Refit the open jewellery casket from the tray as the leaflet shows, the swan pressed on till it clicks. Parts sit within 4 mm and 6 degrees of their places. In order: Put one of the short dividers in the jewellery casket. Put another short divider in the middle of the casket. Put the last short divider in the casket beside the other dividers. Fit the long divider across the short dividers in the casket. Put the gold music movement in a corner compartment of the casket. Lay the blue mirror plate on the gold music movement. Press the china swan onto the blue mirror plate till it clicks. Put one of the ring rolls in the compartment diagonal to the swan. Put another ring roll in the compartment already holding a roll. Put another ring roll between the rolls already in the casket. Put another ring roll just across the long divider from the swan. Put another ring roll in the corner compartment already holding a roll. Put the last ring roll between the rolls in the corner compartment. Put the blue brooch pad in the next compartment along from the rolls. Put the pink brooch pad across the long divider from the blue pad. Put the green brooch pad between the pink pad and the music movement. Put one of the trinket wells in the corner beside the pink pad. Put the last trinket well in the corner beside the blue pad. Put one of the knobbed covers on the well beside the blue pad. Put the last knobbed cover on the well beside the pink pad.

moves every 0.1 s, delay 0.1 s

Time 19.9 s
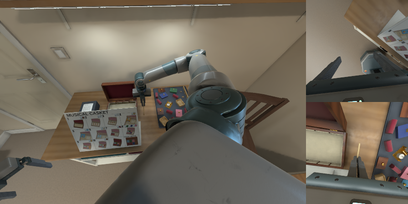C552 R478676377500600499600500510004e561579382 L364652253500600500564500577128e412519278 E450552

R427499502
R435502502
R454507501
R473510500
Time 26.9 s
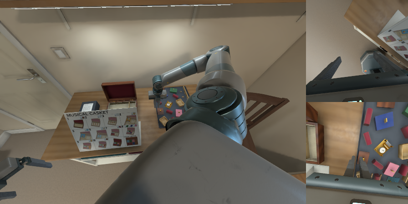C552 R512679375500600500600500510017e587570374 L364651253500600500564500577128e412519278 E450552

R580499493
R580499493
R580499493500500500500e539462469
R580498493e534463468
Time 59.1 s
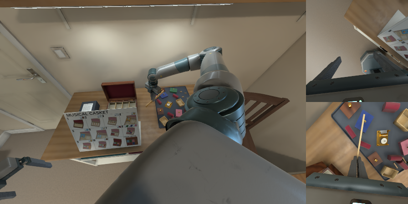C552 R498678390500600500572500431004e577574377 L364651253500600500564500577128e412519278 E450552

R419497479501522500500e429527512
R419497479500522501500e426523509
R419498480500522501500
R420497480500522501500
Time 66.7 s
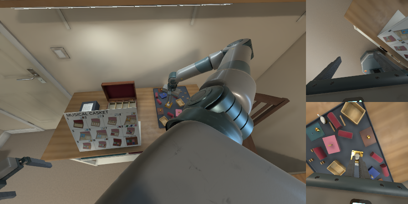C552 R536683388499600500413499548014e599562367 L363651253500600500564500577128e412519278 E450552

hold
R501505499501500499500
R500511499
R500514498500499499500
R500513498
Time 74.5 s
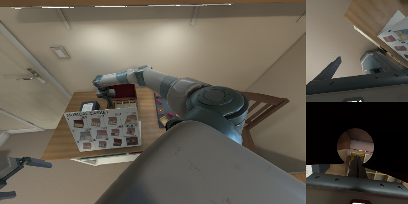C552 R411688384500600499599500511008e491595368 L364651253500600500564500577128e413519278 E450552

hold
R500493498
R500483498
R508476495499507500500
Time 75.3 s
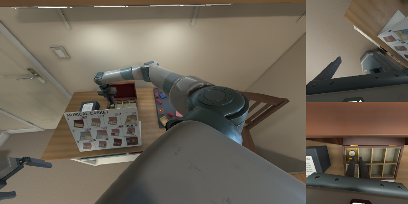C552 R419679381501600498599499490013e499591374 L364651253500600500564500577128e413519278 E450552

R576498469497536495500
R578499470497539495500
R579499472497540494500
R580499474497539494500
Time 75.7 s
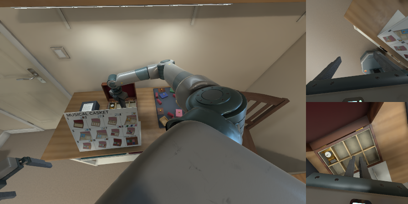C552 R444679371503600494586494450016e522592379 L364651253500600500564500577128e413519278 E450552

R581500476497538493500
R581500478497537493503
R581499480498536493500
R581499482498536492500
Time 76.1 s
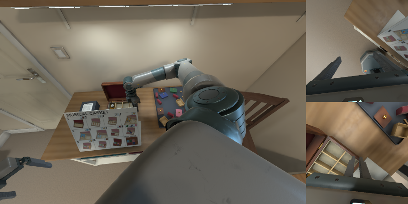C552 R471679364506599489555487418019e546591381 L364651253500600500564500577128e413519278 E450552

R581499484499536492500
R581499485499537492500
R581499485500537491500
R581499485500537491503
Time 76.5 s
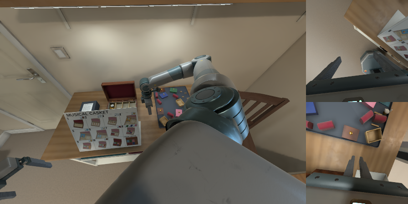C552 R499679359509598485514484402019e569585378 L364651253500600500564500577128e412519278 E450552

R581499485500537490500
R581498485500538490504
R580498485501538490500
R580498485501536489500
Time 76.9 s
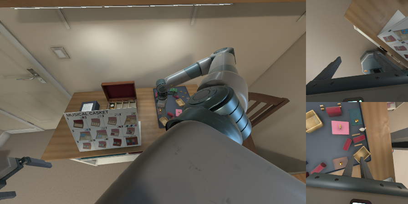C552 R526679354512597480468485406023e589573372 L363651253500600500564500577128e412519278 E450552

R580499485502534489500
R576501486502533490500
R568503487502531490500
R552506490502527491503
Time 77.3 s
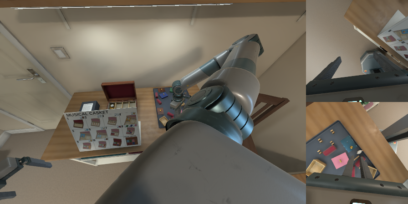C552 R553679350515596477432493427023e603557365 L363651253500600500564500577128e412519278 E450552

R532509493501520493500
R515509496501512496500
hold
R501502499500502499500
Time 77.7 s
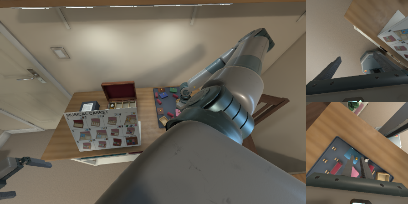C552 R564682348517595474417499444026e605552362 L363651253500600500564500577128e412519278 E450552

hold
hold
hold
hold
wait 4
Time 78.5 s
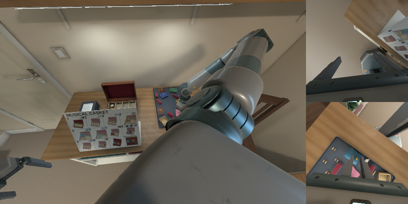C552 R564683348517595474417500445026e605552362 L363651253500600500564500577128e412519278 E450552

R499499498
hold
hold
R500499499
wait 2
R500504499501500500500
R500510500
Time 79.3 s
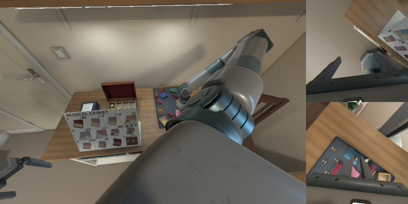C552 R563683348517595474417500445026e605552362 L363651253500600500564500577128e412519278 E450552

R500515500
R500516500
R500515499
R500513498
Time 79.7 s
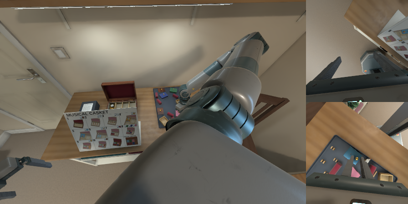C552 R563687348517595474417500445026e604556364 L363651253500600500564500577128e412519278 E450552

R500509498
hold
hold
R501500499
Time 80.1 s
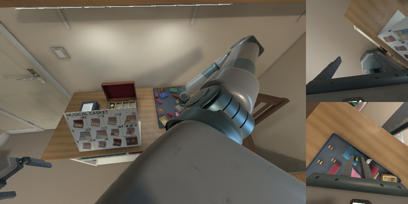C552 R563691348517595474417500445026e603559364 L363651253500600500564500577128e412519278 E450552

R501499499500500500474
hold
hold
hold
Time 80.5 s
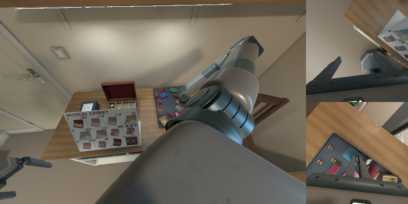C552 R564691348517595474417500445013e603559364 L363651253500600500564500577128e412519278 E450552

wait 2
R500489498
R498478499501499500500
R489467501501493501500
R477463503502486503500
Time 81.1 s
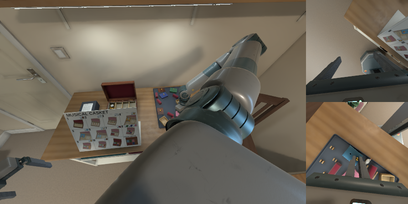C552 R563687348517595475417500444012e604557364 L363651253500600500564500577128e412519278 E450552

R456470507502481503500
R439481511502480503500
R426491513501479503500
R422496514501478503500e458551524
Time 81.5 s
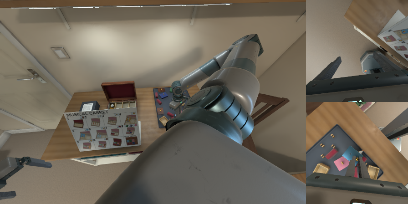C552 R548678352518596481431499428012e602557365 L363651253500600500564500577128e412519279 E450552

R421498514502478503500e448550525
R421498513503478502500
R421498513503477502500
R421498513502477501500
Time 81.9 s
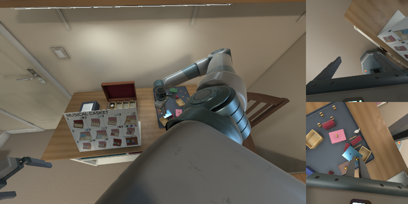C552 R521678356520597487452498412012e587574373 L363651253500600500564500577128e412519278 E450552

R421498513502477501500
R421497513502478501500
R421497513502478501500e424524510
R421497513502478500500
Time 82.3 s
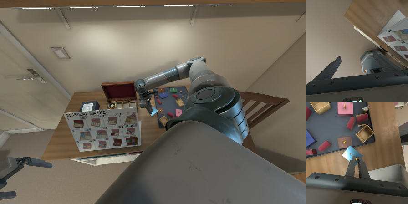C552 R494678361521598494477499403012e563588378 L364651253500600500564500577128e412519278 E450552

R421498513502477500500
R421498512502477499500
R421498512502477499500
R421497513502477499500
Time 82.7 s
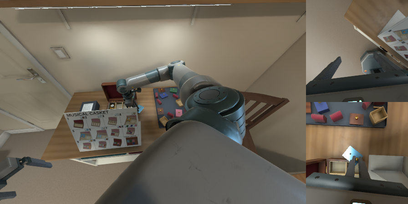C552 R464677367523597502508501400012e530595379 L364651253500600500564500577128e413519278 E450552

R421497513502477499500
R422497513502478498500
R422497513502478498500
R423498513501479498500
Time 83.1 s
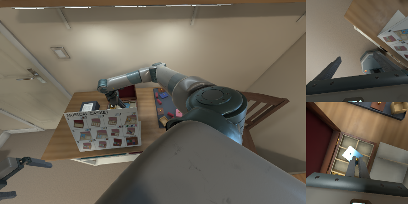C552 R440677371524597509530501405012e510595376 L364651253500600500564500577128e413519278 E450552

R428500512501480498500
R437503511501482498500
R456508508502485498500
R475511505502489499500
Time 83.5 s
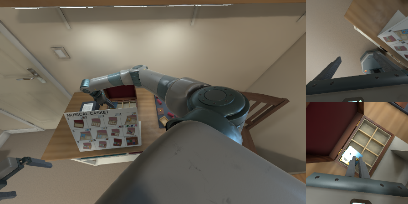C552 R416678375525596514551499414012e485592366 L364651253500600500564500577128e413519279 E450552

R490509502502493499500
hold
hold
hold
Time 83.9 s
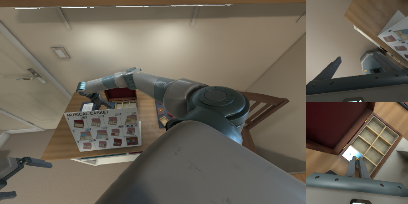C552 R412681376525595518558500419012e477593360 L364651253500600500564500577128e413519278 E450552

hold
R501499499
hold
R502499499
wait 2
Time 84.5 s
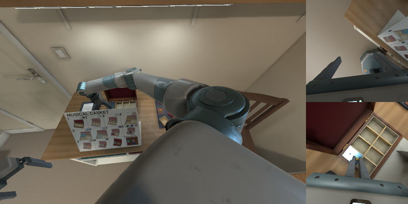C552 R412681376525595518558500419012e477593360 L364651253500600500564500577128e413519279 E450552

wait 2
R501499499500500501500
R501501500
R501502500
R501504499
